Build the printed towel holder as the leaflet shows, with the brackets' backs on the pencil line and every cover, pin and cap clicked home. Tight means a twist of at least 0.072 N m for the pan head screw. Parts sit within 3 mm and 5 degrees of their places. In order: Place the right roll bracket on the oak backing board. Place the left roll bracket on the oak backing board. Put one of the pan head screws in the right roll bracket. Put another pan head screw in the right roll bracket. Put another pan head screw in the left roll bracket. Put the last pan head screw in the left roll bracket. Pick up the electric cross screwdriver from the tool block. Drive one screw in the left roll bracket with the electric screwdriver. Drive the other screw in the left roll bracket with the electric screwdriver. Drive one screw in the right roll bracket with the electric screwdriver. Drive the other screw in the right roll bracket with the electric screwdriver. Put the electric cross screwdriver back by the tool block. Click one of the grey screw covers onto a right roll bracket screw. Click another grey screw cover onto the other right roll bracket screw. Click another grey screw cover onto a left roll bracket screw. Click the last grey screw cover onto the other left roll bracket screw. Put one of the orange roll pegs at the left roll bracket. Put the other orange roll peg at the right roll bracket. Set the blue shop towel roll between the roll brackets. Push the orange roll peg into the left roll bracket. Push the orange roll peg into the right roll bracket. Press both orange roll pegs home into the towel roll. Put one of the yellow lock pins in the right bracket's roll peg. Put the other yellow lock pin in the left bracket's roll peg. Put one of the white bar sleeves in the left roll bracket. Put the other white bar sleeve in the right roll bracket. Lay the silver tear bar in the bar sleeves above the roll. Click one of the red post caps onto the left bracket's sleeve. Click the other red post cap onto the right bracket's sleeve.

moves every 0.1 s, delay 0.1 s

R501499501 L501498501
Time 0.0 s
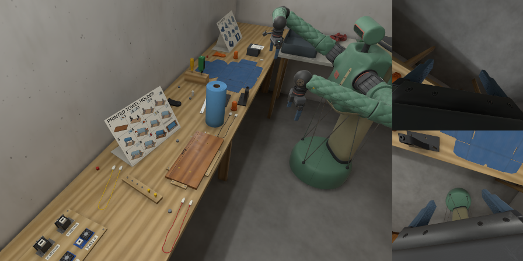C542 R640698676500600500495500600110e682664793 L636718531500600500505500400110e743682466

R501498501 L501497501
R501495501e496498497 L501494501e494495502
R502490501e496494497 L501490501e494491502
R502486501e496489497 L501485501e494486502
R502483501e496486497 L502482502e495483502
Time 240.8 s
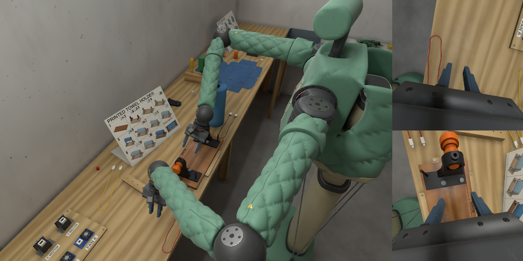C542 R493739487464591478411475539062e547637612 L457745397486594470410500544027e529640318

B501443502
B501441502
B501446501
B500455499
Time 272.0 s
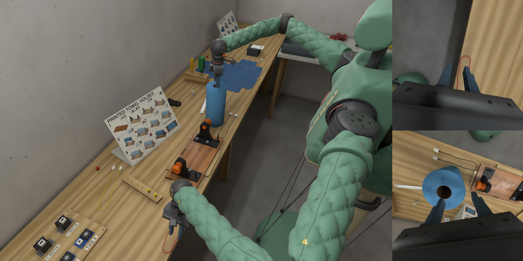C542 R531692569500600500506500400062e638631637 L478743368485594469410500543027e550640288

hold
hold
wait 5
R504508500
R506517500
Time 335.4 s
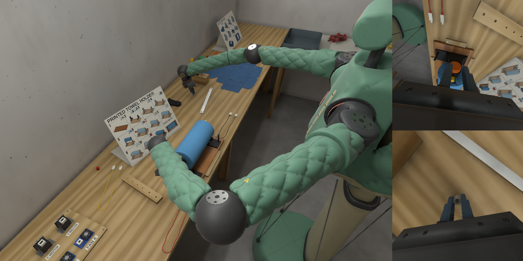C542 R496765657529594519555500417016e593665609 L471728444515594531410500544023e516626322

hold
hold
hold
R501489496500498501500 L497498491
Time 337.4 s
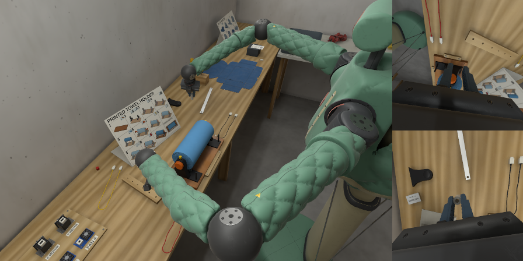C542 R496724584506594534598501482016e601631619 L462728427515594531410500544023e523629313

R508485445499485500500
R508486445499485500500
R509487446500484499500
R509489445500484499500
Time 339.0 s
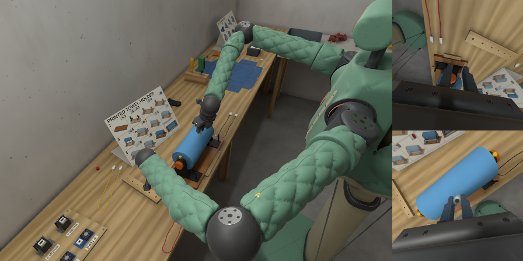C542 R505718488477594526574499568016e567625583 L462728427515594531410500544023e523628314

R499515445499484501500
R496521447499484501500
R494525452500485500500
R492526459500486500500
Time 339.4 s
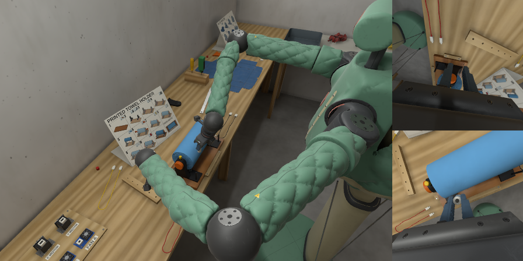C542 R503727466472594520557499582016e558631567 L462728427515594531410500544023e523628314

R491523469500488501500
R493519479499491501500
R496514487499494500500
R499512493
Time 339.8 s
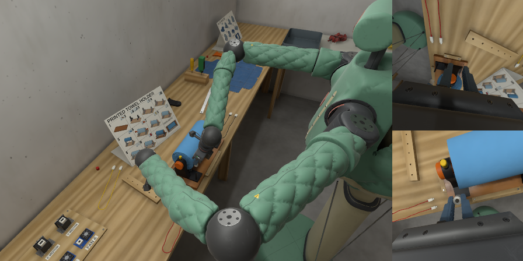C542 R499735455470594515545500589016e554637559 L462728427515594531410500544023e523628314

R500509498500499500500
R501505500
L501498500
hold
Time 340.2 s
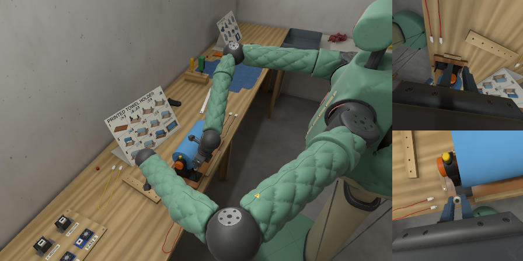C542 R499738455470594515544500590016e554639558 L462728427515594531410500544023e523628314

hold
hold
hold
L502498501
hold
L502498501
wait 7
R502504500
R502510499500500501500
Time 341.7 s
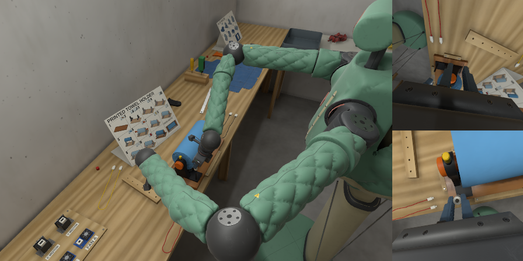C542 R499738455470594515544500590016e554639558 L462728427515594531410500544023e523628314

R502512499
R502510500
R501507500
R501505500
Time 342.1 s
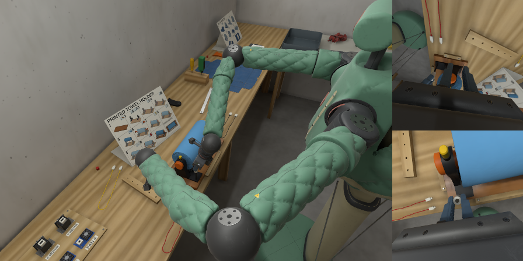C542 R499744454469594515544500590016e553643557 L462728427515594531410500544023e523628314

R502504500
R502504501
hold
R501500500
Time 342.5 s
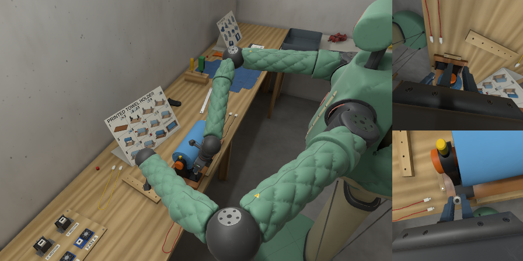C542 R499746454469594515544500590016e553644556 L462728427515594531410500544023e523628314

hold
hold
R502504501
R502511501
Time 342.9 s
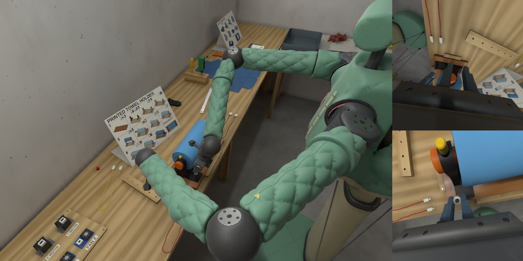C542 R499746454469594515544500590016e553644556 L462728427515594531410500544023e523628314

R501515500
R501515500
R501515500
R501515500
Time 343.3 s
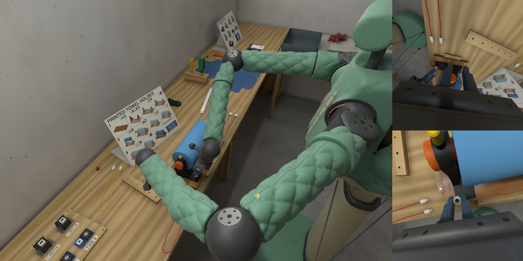C542 R499753454469594515544500590016e553649555 L462728427515594531410500544023e523628314

R502512501
R502509501500500500512
R502504501
hold
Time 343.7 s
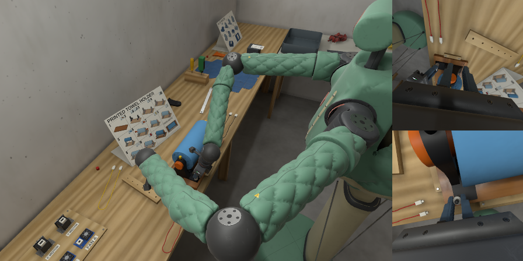C542 R499758454469594515544500590016e553652554 L462728427515594531410500544023e523628314

R501499500
hold
hold
hold
R502485501
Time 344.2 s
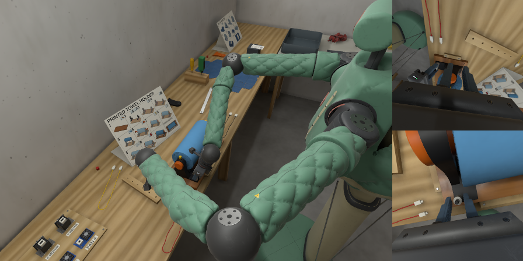C542 R499759454469594515544500590028e553652554 L462728427515594531410500544023e523628314

R502472501
R504460499
R509456496
R518453491
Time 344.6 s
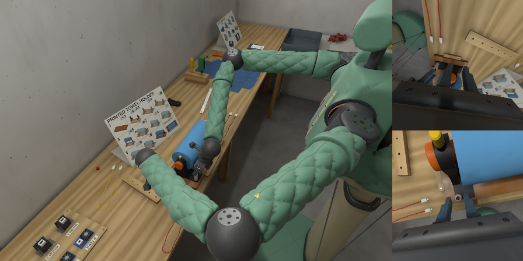C542 R500744453469594515544500590028e553643556 L462728427515594531410500544023e523628314

R529457488
R535462484 L502498500
R537470483
R533477485
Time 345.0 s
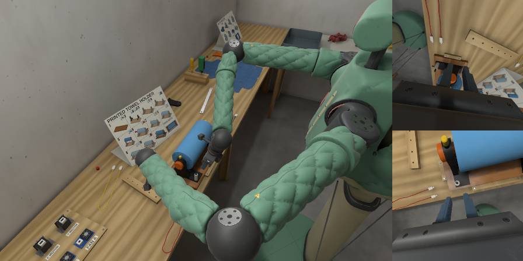C542 R513729447469594515544500590028e553634556 L462728427515594531410500544023e523628314

R528482488
R520487492
R514491495
hold
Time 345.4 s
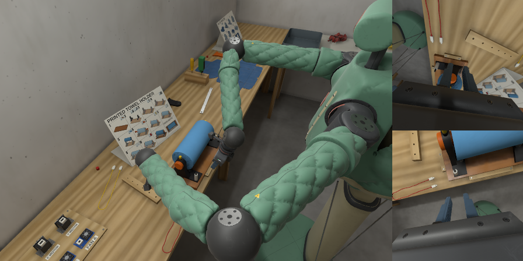C542 R522724443469594515544500590028e552631553 L462728427515594531410500544023e523628314

hold
hold
R502499500
hold
B503496500
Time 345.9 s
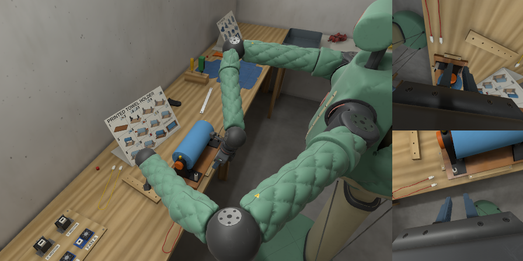C542 R522723443469594515544500590028e552631553 L462728427515594531410500544023e523628314

B508487500
B514478500
B519469500
B523462500
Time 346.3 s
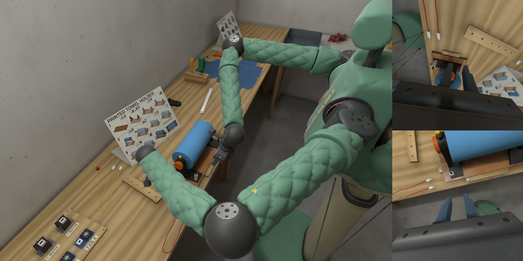C542 R521723452469594516544500590028e552631564 L461728436515594531410500544023e521628325

B527455501
B529453500
B530451500
B530452500
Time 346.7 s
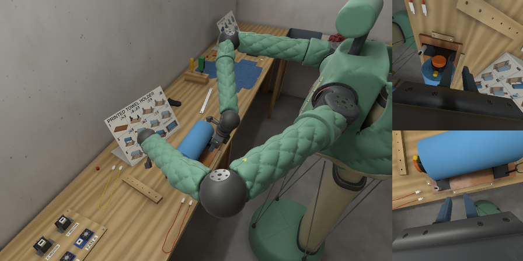C542 R519723476469594515544500590028e549631586 L459728460515594531410500544023e519628347

B528455500
B525460499
B521466499
B516474500
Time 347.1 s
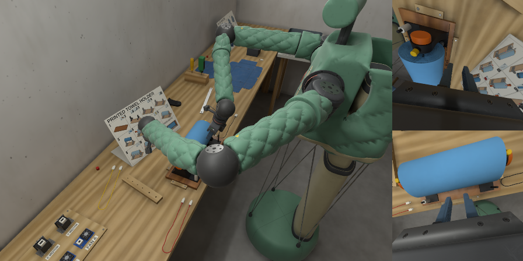C542 R517724496469594515544500590028e547631605 L456728479515594531410500544023e518628366

B510483500
B505492500
hold
hold
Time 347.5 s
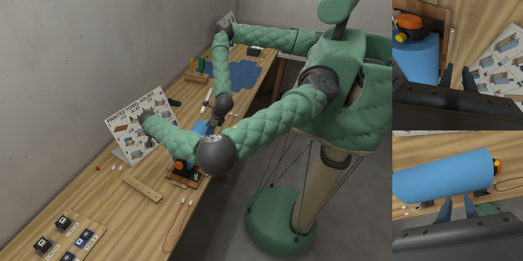C542 R516723500469594515544500590028e546631610 L456728484515594531410500544023e517629371

hold
hold
R501498505
hold
